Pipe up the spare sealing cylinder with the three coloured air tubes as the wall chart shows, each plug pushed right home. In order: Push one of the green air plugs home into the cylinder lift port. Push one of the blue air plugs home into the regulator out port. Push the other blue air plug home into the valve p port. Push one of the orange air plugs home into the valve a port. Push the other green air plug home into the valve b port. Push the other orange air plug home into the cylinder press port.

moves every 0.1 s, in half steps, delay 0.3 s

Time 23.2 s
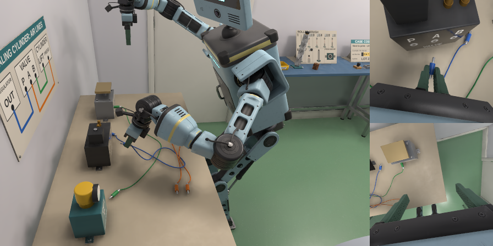C534 R434595568500600500482500598110e479565625 L451665449458590509522500598012e542633410

L515504378498480499500
L512504379498480499500e529474486
L511502378500480500500
L512502379499480502500
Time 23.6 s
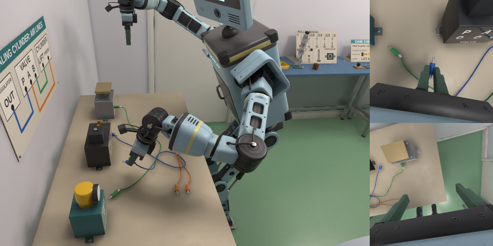C534 R434595568500600500482500598110e479565625 L458665423458590503507500600012e556627404

L512504389499480502500
L509502404500482500500
L507502431500488500500
L504502459498494499500
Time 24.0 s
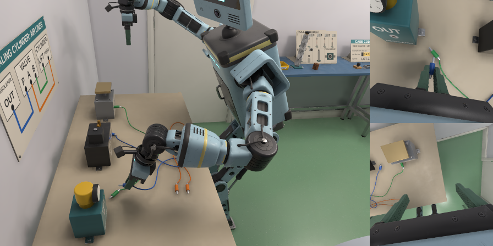C534 R434595568500600500482500598110e479566625 L461666396458591497492500600012e561623401

L503500482
L501500496
hold
hold
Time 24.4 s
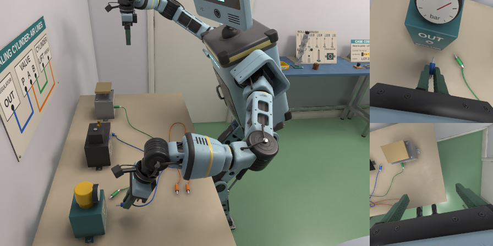C534 R434595568500600500482500598110e479566625 L463667380459591493482500598012e560622401

L493500495
L485502490502498501500
L479504485
L475504483
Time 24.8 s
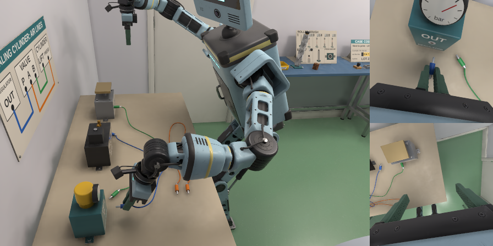C534 R434595568500600500482500598110e479566625 L462667379459591492482500598012e560622401

L478502487
L481500492
L483500496
L485500497
